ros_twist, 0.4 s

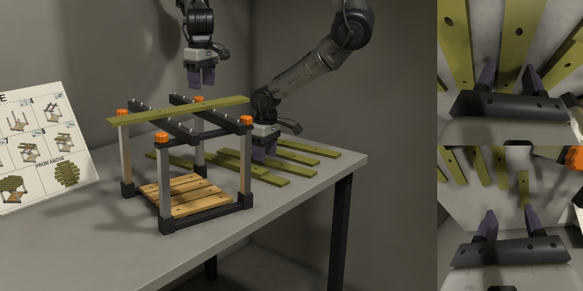R 60 -80 989, 0 0 -100, 100 7 0, 51. L -54 66 769, 0 0 -100, 100 6 0, 51. Base. Camera 1087 901 1317, -70 -63 -35, -66 75 -1

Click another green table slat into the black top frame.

right_twist: {linear: {x: 0.000, y: 0.000, z: 0.000}, angular: {x: 0.00, y: 0.00, z: 0.00}}
right_gripper: {position: 0.051}
left_twist: {linear: {x: 0.000, y: -0.001, z: -0.028}, angular: {x: 0.00, y: 0.00, z: 0.00}}
left_gripper: {position: 0.032}
cmd_vel: {linear: {x: 0.000, y: 0.000}, angular: {z: 0.000}}
